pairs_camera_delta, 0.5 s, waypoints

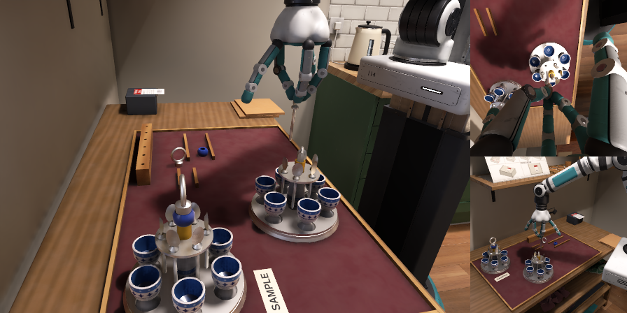R 115 -118 608, 2 91 41, 69 28 -67, 4, tips 0 -9 146, 101 -33 139, 7 8 147, -7 8 148, -100 -32 139. Base. Camera 431, 4 -89 -45

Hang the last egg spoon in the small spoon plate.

position x=-1 y=+23 z=+12 rotation rx=-0.2 ry=+0.2 rz=+0.1 grip=-4 thumb thumb_x=+0 thumb_y=+4 thumb_z=-2 index index_x=+0 index_y=+0 index_z=-1 middle middle_x=-3 middle_y=-2 middle_z=-2 ring ring_x=+3 ring_y=-3 ring_z=-2 little little_x=-1 little_y=-1 little_z=-1 | base forward=+0 left=+0 turn_left=+0.0
